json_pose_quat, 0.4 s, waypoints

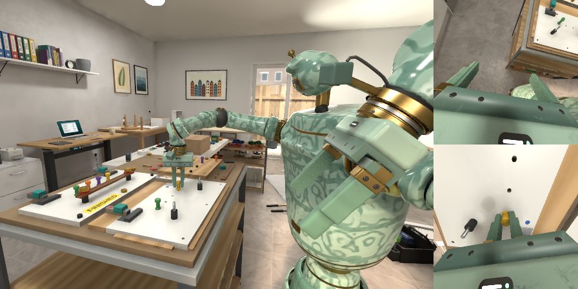R 559 -172 64, 1 1 -100, 100 -3 1, 16. L 369 372 254, 54 -22 -81, -38 -92 -1, 110. Base. Camera 520 610 376, -13 -97 -20, -99 13 2
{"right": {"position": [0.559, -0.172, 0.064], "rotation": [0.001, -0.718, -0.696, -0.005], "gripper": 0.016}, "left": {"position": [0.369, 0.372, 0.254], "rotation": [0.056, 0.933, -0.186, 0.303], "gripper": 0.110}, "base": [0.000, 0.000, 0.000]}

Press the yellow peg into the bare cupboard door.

{"right": {"position": [0.559, -0.173, 0.043], "rotation": [-0.003, -0.718, -0.696, 0.003], "gripper": 0.000}, "left": {"position": [0.370, 0.372, 0.254]}}
